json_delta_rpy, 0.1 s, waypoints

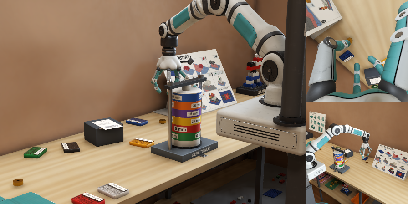R 705 -212 161, -2 2 -100, -7 100 2, 66, tips 0 -41 147, 113 -36 129, 24 33 147, -24 33 147, -113 -37 129. Base. Camera -659 1411 646, 65 -72 -25, -74 -67 0

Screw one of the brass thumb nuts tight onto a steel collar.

{"arm": {"position": {"x": 4.1, "y": -0.2, "z": -0.9}, "rotation": {"roll": -0.5, "pitch": -0.8, "yaw": 0.0}, "thumb": {"thumb_x": 0.0, "thumb_y": -0.1, "thumb_z": 0.0}, "index": {"index_x": -0.1, "index_y": -0.3, "index_z": 0.9}, "middle": {"middle_x": 0.1, "middle_y": 0.0, "middle_z": -0.1}, "ring": {"ring_x": -0.2, "ring_y": 0.0, "ring_z": -0.1}, "little": {"little_x": -0.4, "little_y": 0.1, "little_z": -0.1}}, "base": {"forward": 1.0, "left": -0.5, "turn_left": 0.0}}
